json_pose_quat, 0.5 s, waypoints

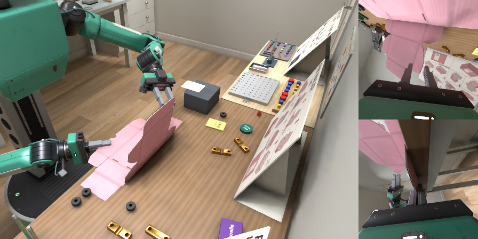R 497 -43 2, 71 70 -1, -1 0 -100, 2. L 641 118 136, 76 -57 -30, 52 82 -24, 31. Base. Camera 1023 -471 632, -38 68 -63, 86 51 2
{"right": {"position": [0.497, -0.043, 0.002], "rotation": [0.651, -0.654, 0.275, -0.269], "gripper": 0.002}, "left": {"position": [0.641, 0.118, 0.136], "rotation": [0.532, 0.154, 0.792, -0.256], "gripper": 0.031}, "base": [0.000, 0.000, 0.000]}

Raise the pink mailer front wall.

{"right": {"position": [0.504, -0.042, 0.025], "rotation": [0.568, -0.700, 0.420, -0.105], "gripper": 0.000}, "left": {"position": [0.640, 0.175, 0.122], "rotation": [0.246, -0.039, 0.897, -0.365], "gripper": 0.059}}
